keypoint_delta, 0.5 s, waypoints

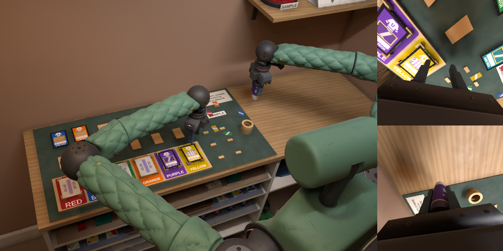R 380 1041 1325, 0 100 0, 39 0 -92, 29. L 99 1096 1073, 0 100 0, 45 0 89, 48. Base. Camera 1163, 5 69 72, 100 -7 0

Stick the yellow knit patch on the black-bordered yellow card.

R500500500503500492497500507 L577500581463499507538499493 B500500500
